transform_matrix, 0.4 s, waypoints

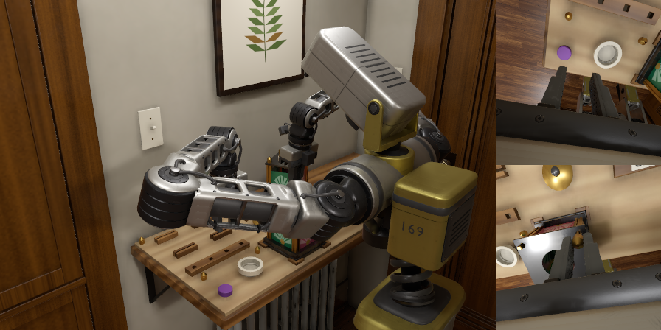R 354 -73 178, 14 -1 -99, -5 -100 0, 15. L 320 231 184, 0 0 -100, -5 -100 0, 32. Base. Camera -369 841 702, 66 -66 -37, -71 -70 -2
right matrix: 0.990 -0.050 0.135 0.354 -0.050 -0.999 -0.009 -0.073 0.135 0.003 -0.991 0.178; gripper: 0.015
left matrix: 0.999 -0.045 0.001 0.320 -0.045 -0.999 -0.002 0.231 0.001 0.002 -1.000 0.184; gripper: 0.032
base: 0.000 0.000 0.000

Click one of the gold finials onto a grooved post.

right matrix: 0.988 -0.051 0.144 0.355 -0.050 -0.999 -0.010 -0.072 0.144 0.003 -0.990 0.162; gripper: 0.000
